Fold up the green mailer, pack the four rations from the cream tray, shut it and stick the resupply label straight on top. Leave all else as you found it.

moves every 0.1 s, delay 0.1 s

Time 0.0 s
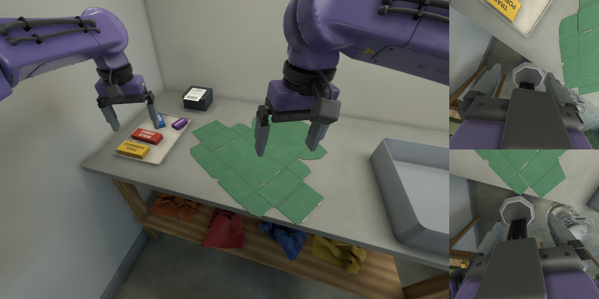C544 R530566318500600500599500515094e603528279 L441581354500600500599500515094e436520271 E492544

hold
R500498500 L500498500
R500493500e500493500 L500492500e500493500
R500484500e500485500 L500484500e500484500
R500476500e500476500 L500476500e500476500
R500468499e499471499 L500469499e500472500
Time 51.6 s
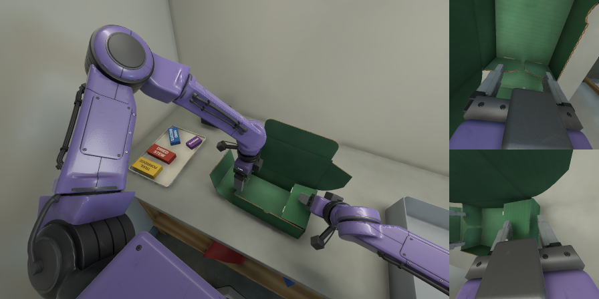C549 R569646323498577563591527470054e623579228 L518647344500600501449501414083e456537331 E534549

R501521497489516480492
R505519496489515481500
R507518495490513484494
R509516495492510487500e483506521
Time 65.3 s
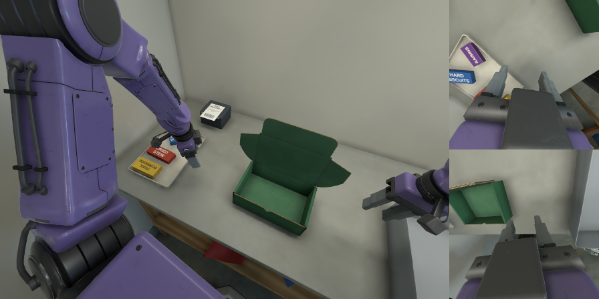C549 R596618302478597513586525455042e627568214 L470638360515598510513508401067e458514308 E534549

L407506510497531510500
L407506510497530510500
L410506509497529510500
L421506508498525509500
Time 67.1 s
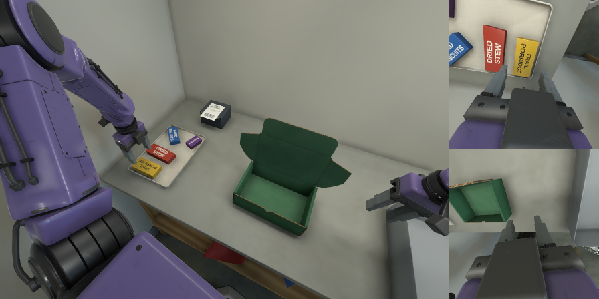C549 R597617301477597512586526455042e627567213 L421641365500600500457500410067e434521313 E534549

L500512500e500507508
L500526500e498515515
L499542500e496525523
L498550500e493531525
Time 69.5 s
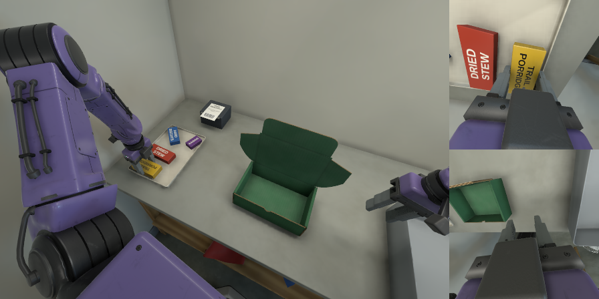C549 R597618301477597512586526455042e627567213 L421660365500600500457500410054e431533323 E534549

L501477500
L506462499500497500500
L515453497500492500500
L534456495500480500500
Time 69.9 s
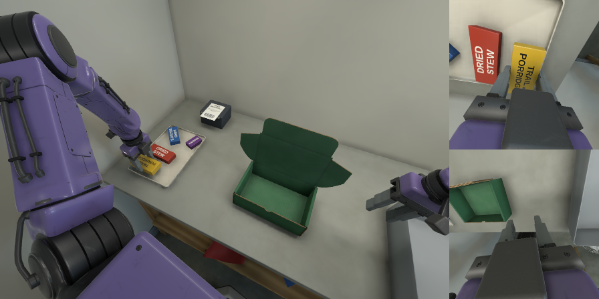C549 R597617301477597512586525455042e627567213 L422653365500600500458500409054e431529320 E534549

L554465493500468500500
L572476492499457500500
L582483491499451500500
L588487489499447499500
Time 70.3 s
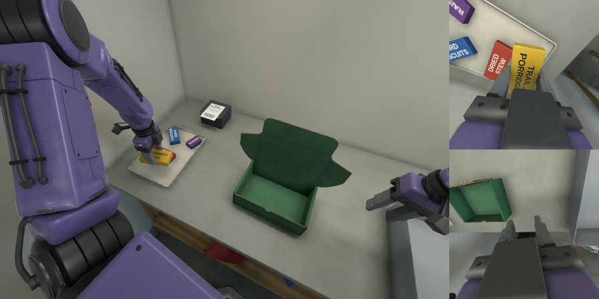C549 R597617301477597512586525455042e627567213 L438641364499600500492500400054e444519314 E534549

L590488488500446499500e579494481
L591488487500446499500e577498476
L591489486500447499500e571502472
L591491483500453499500
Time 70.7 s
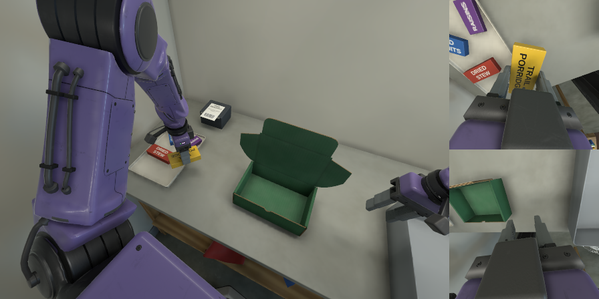C549 R597617301477597512586525455042e627567213 L467637361499600500549501413054e469517309 E534549

L589493479500461499500
L587497472499473499500e539504470
L585500466499483499500e523502477
L584501463499489499500e512500485
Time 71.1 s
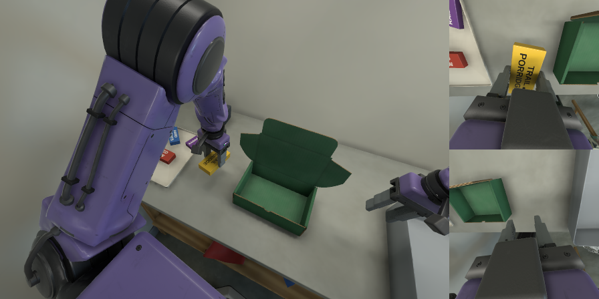C549 R597618301477597512586525455042e627567213 L495635354499600500580501440054e487518299 E534549

L584501462500493499500e509501490
L584501461500494499500e510503494
L585501460500495499500e511507498
L585501460500495499500e514512502
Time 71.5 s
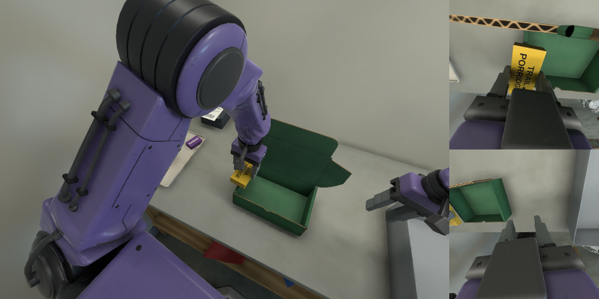C549 R597618301477597512586525455042e627567213 L521636342499600500585501447054e492519294 E534549

L583501461500495499500e515515505
L572501466500495499500e514516508
L557500473e511515509
L536499483e507510507
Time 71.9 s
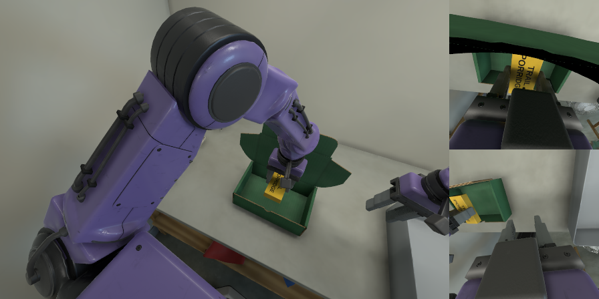C549 R597618301477597512586525455042e627567213 L546637331499600500588501452054e497523295 E534549

L519499492500499499500
hold
hold
L500500500500500499500
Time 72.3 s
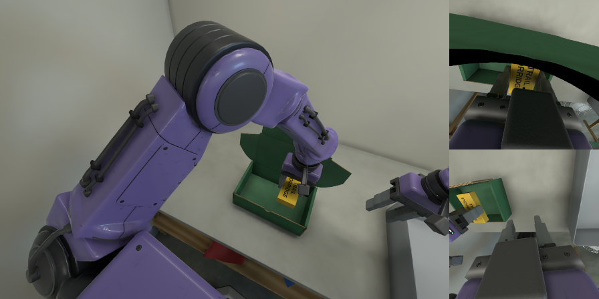C549 R597618301477597512586525455042e627567213 L553637328499600500588501453054e499526296 E534549

hold
hold
L500499500
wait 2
L500499500
hold
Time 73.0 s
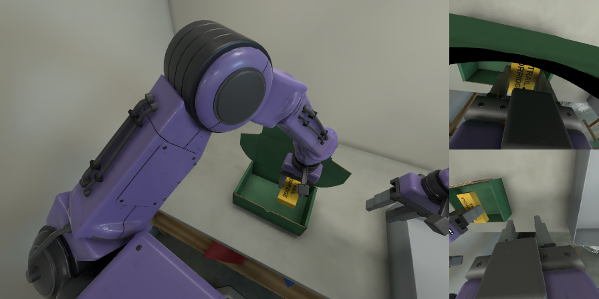C549 R597618301477597512586526455042e627567213 L553636328500600500588500453054e499525296 E534549

hold
L499508500e500505507
L499520500e501511514
L499538500e505522523
L499550501e511530524
L499553500e511533524
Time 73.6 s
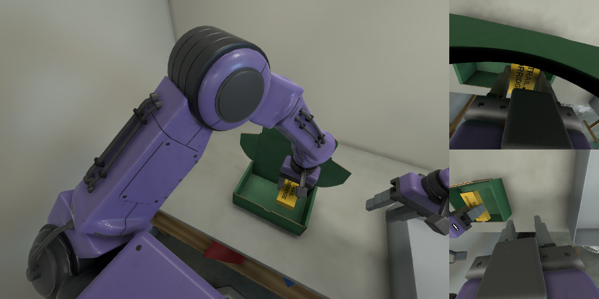C549 R597617301477597512586526455042e627567213 L553641328500600500588500453054e499528300 E534549

L499548500e511531519
L500535499
L500522499
L500511500
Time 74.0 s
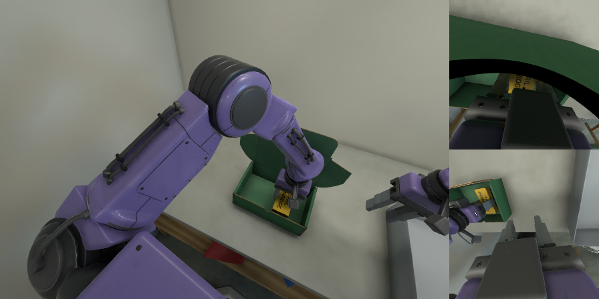C549 R597618301477597512586526455042e627567213 L552657328500600500588500453054e503538306 E534549

L499505500500500500515
hold
hold
hold
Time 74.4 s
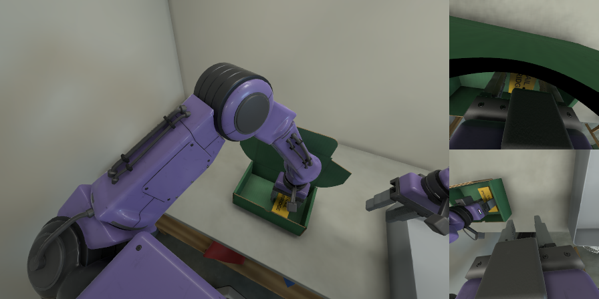C549 R597618301477597512586526455042e627567213 L553660328500600500588500453069e504540307 E534549

L500498500
L500488500
L500475500
L499458500
L495446501500502500500
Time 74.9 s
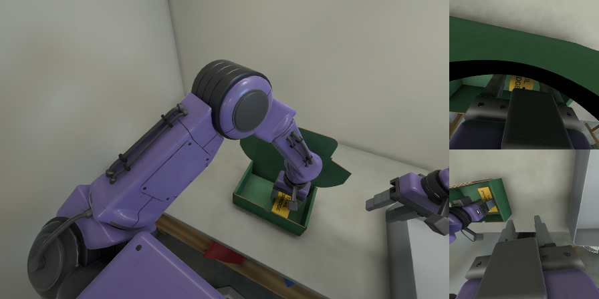C549 R597618301477597512586526455042e627567213 L552657328500600500588500453069e503538307 E534549

L483447508500506500500
L467457515500511500500
L448472525500518500500
L432485533499523500500e442481524
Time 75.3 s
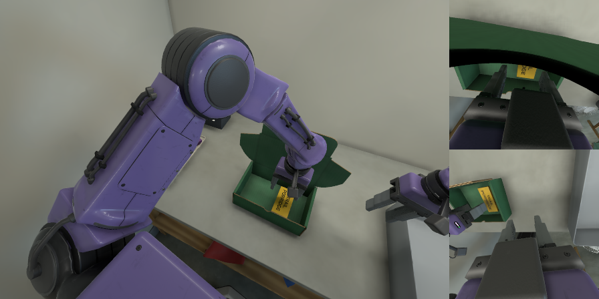C549 R597618301477597512586526455042e627567213 L548641330500600501586500449069e494527306 E534549

L423493537499527501500e436487529
L418497538500528501500e431492528
L417498539500529501500
L417498539500529501500
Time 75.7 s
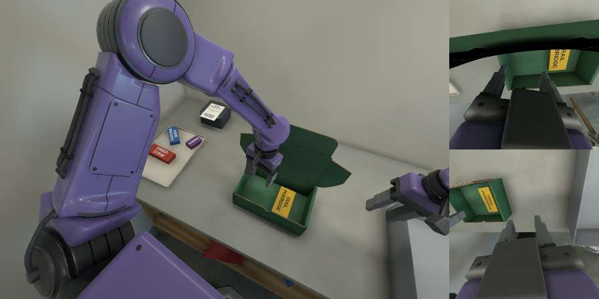C549 R597617301477597512586526455042e627567213 L526637341500600500569500428069e474522313 E534549

L416499539500529501500
L416499539500529501497
L416501539500530501500
L416502539500531501500e424521503
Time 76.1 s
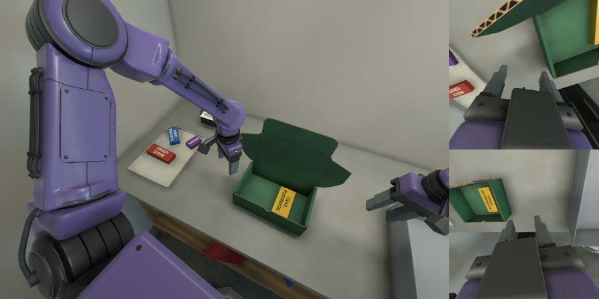C549 R597618301477597512586526455042e627567213 L500636353501600500543500410069e450522318 E534549

L415504539500532501497e425527499
L415506539501533501500e429531496
L415507539501534501500e435534492
L415508538501534501500e445534491
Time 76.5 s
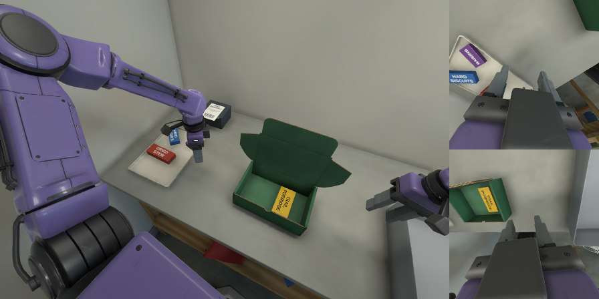C549 R597617301477597512586526455042e627567213 L473637365501600500509500400063e426530318 E534549

L415508538500534501500e461526491
L417508537500533501500e479516495
L427506533500529502500e492508499
L441504526501523502500e499503501
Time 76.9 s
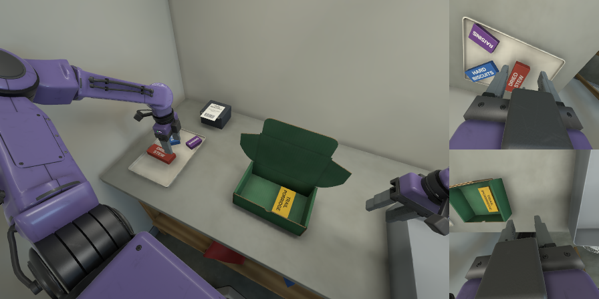C549 R597618301477597512586526455042e627567213 L447639377501600500472500404063e411539315 E534549

L462502517501515502500e502501502
Le503499501
L492499504
hold
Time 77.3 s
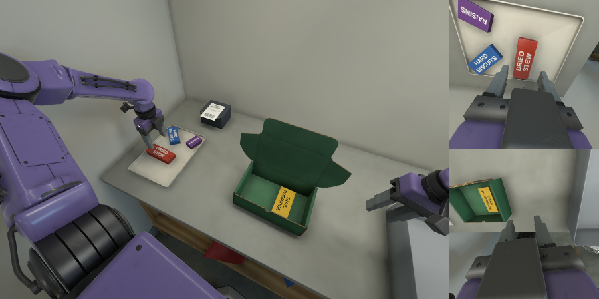C549 R597617301477597512586526455042e627567213 L432640383500600500453500412063e411540316 E534549

L499500500500500500500
hold
hold
L500509500e505500505
L499519500e509502509
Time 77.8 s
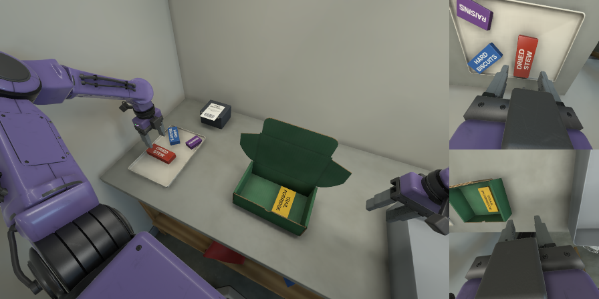C549 R597617301477597512586526455042e627567213 L431640383500600500452500412063e411540316 E534549

L499535500
L498545500
L499546500
L499541500
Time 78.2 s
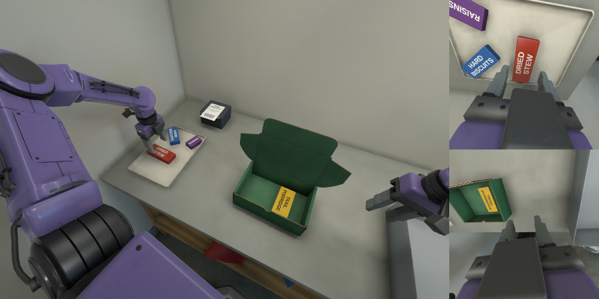C549 R597618301477597512586526455042e627567213 L431649384500600500452500412063e413543320 E534549

L499530500
L500521500
L500511500
L500505500501500500497
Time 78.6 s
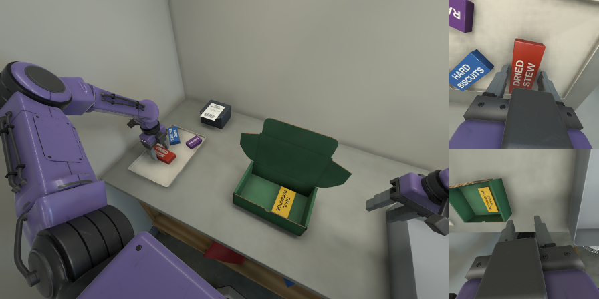C549 R597617301477597512586525455042e627567213 L431661383500600499452500412063e414549323 E534549

L500502500
hold
hold
hold
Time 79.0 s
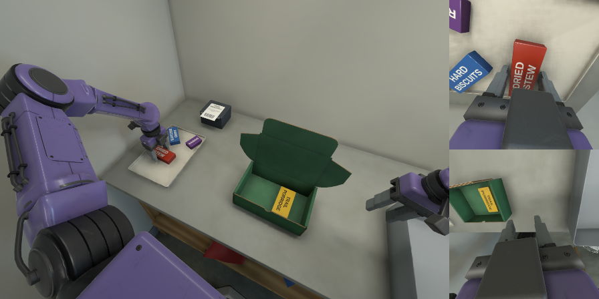C549 R597617301477597512586526455042e627567213 L431662384500600500452500412063e414550324 E534549

L500500500500500500497
hold
L500500500500500500497
hold
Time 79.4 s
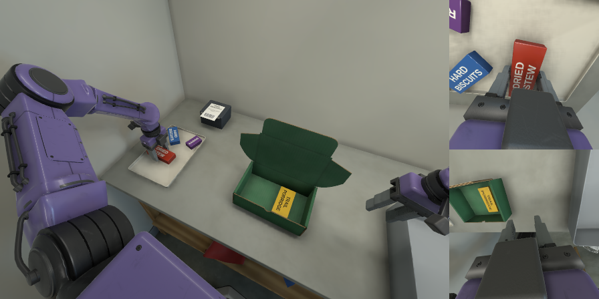C549 R597618301477597512586526455042e627567213 L431662384500600500452500412057e414550324 E534549

L500500500500500500497
hold
L500499500500500500497
hold
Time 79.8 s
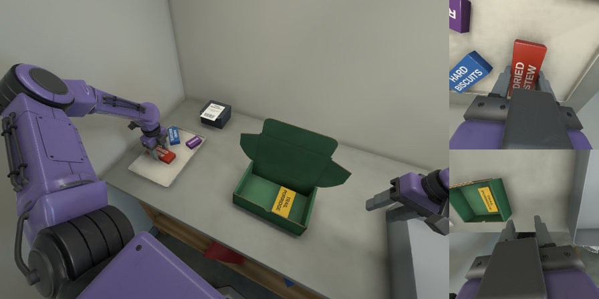C549 R597618301477597512586526455042e627567213 L431662384500600500452500412051e414550324 E534549

L500499499500500500497
hold
hold
L500498500
L500491500
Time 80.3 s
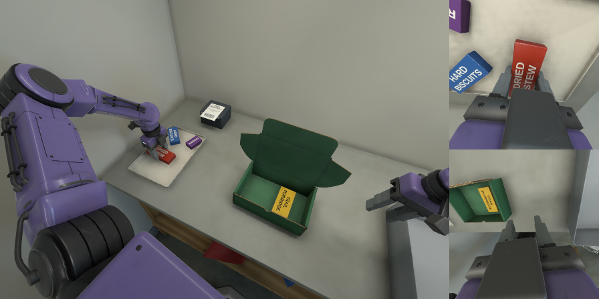C549 R597617301477597512586526455042e627567213 L431662383500600500452500412049e414550324 E534549

L501480500
L504466498500498500500
L509455496500495500500
L524456489500487500500
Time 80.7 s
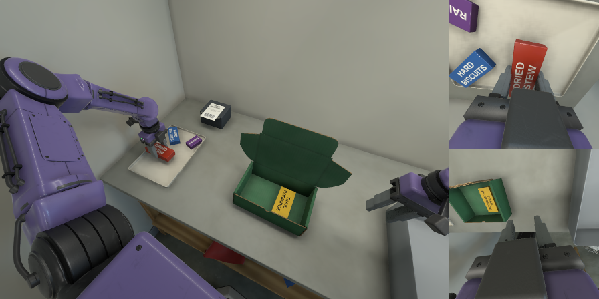C549 R597617301477597512586525455042e627567213 L431655383500600500453500412049e414547322 E534549

L540463481499478500500e523462490
L556473473499468500500e537461495
L567481469499461500500e548461497
L573485466499458500500
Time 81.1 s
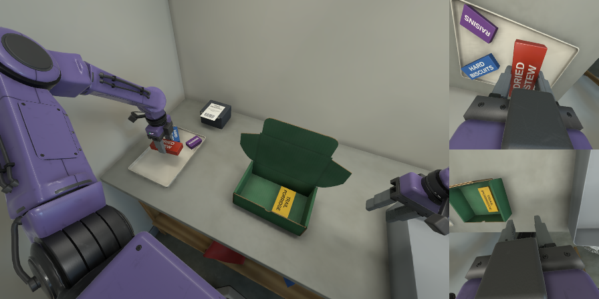C549 R597617301477597512586525455042e627567213 L444644378500600500476500403049e421535319 E534549

L576487464499457500500
L577488463500456500500
L577489463500457500500
L577490463500459499500
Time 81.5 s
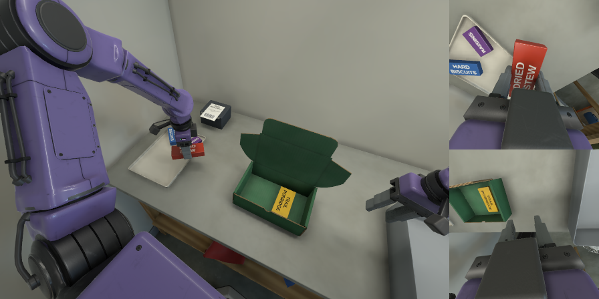C549 R597618301477597512586525455042e627567213 L468639367499600501523501403049e440523317 E534549

L577492463499462499500
L578496463499466499500
L578499463499471499500
L579501463500474499500
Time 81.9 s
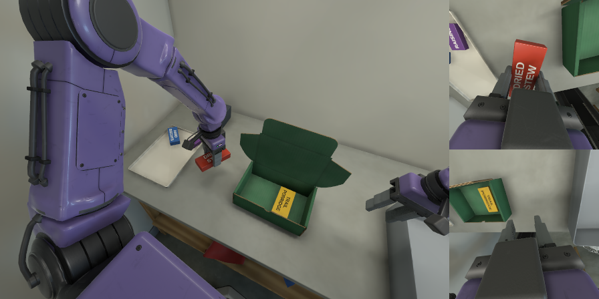C549 R597618301477597512586525455042e627567213 L492637356499600500561501421049e462517312 E534549

L579502463500476499500
L579503463500477499500
L577503464499478499500
L566503469499482499500
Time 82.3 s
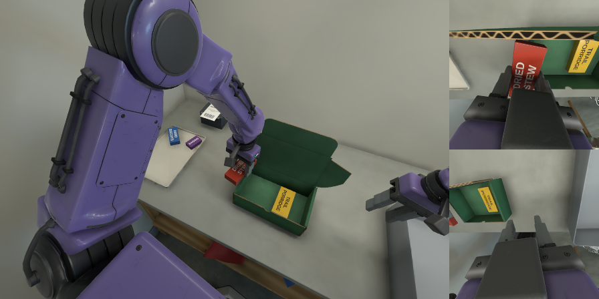C549 R597618301477597512586525455042e627567213 L517638345499600501580501440049e481518304 E534549

L552502475499486499500
L533501484
L517500492500495499500
L506500497
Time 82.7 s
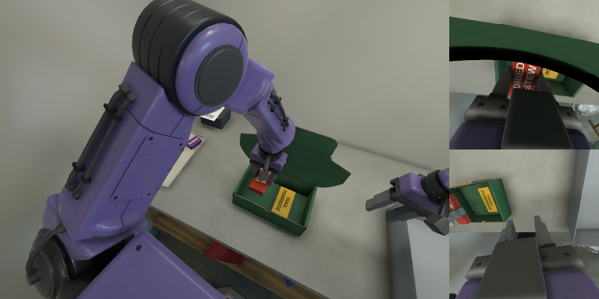C549 R597618301477597512586526455042e627567213 L533638338499600500588501452049e492521298 E534549

hold
hold
hold
L501509500
L501520501
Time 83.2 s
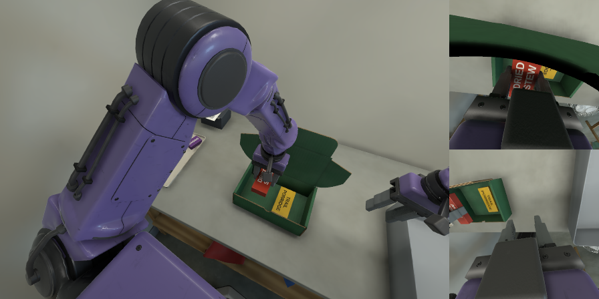C549 R597618301477597512586526455042e627567213 L534638338500600500589500454049e493521298 E534549

L500538501
L500550501
L500553500
L500548500
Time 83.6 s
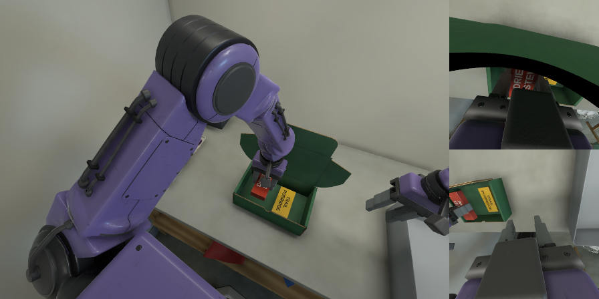C549 R597618301477597512586526455042e627567213 L534648338500600500589500454049e497527301 E534549

L500534500
L499522499
L500511499
L500505499500500500515
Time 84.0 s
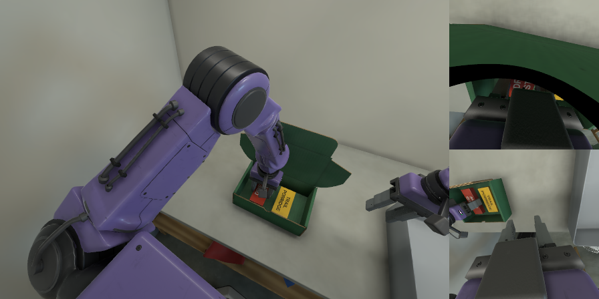C549 R597618301477597512586526455042e627567213 L534661338500600500589500454049e501536306 E534549

hold
hold
hold
L499498500
L499489500
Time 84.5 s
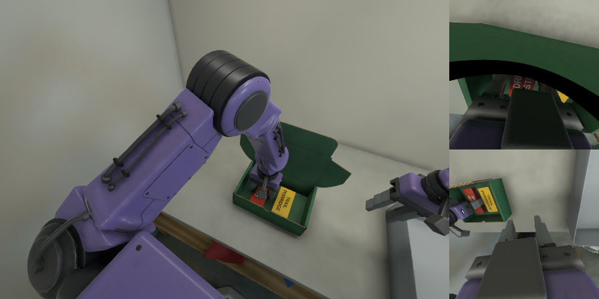C549 R597618301477597512586526455042e627567213 L534662338500600500589500454064e502537306 E534549

L500478500
L500461500
L499448501
L490444504500498500500
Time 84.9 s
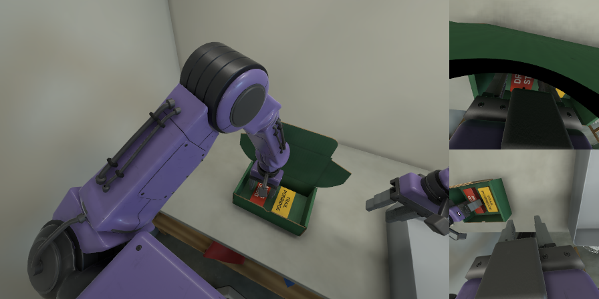C549 R597618301477597512586526455042e627567213 L534657338500600500589500454064e500533304 E534549

L478450509500495500500
L459464518500491500500
L443478526499487500500
L431489532499484500500
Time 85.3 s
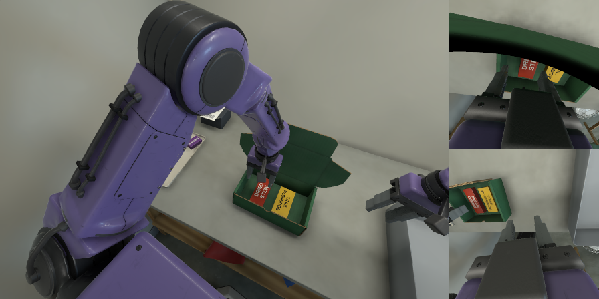C549 R597618301477597512586526455042e627567213 L528640341500600501591500457064e492521300 E534549

L424494535499482501500
L422496536500481501500
L422497537500481501497
L426499541500482500500
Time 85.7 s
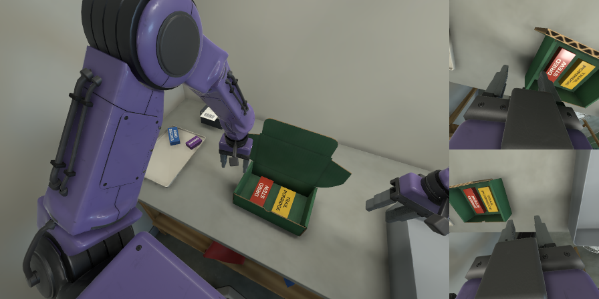C549 R597618301477597512586526455042e627567213 L506637351500600500597500475064e480517304 E534549

L429500547500483500500
L434503555501484501500
L437504560501485501500
L440505563501485501500
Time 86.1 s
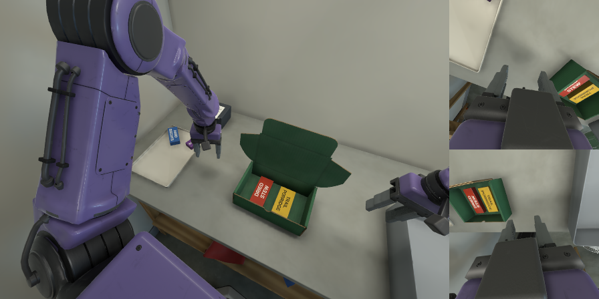C549 R597618301477597512586526455042e627567213 L483637365501600499600499494064e468518312 E534549

L442505565500486501497
L442505566500486501500
L442505567501486501500
L442505567501486501500
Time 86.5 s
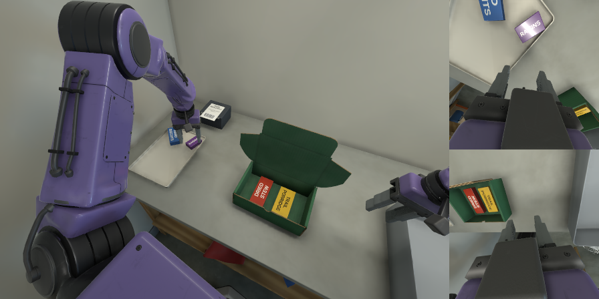C549 R597618301477597512586526455042e627567213 L464639385501600499599500510058e459527323 E534549

L444505564501486500500
L451504555501488500500
L461503543501491500500
L476501528
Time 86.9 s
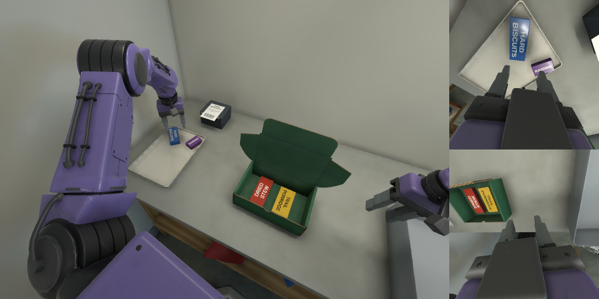C549 R597618301477597512586526455042e627567213 L446640404501600499597500525058e451543333 E534549

L489500514501497501500
hold
hold
L500500501501500500500
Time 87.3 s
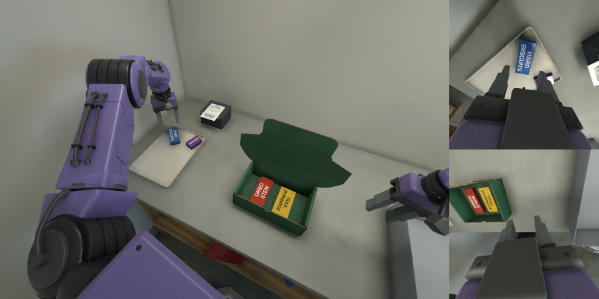C549 R597618301477597512586525455042e627567213 L440641411500600499595500530058e448550336 E534549

L500500501
hold
L501505500
L501513500
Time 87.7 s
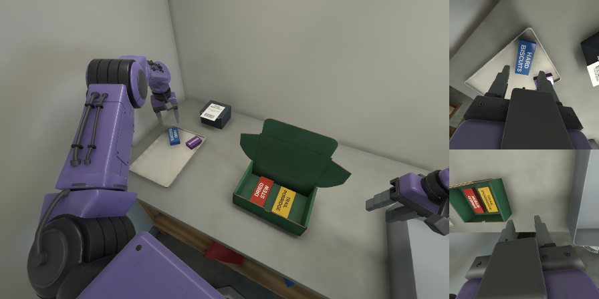C549 R597618301477597512586525455042e627567213 L440641411500600500595500530058e448550336 E534549

L501527500
L500540500
L500546500
L500544500
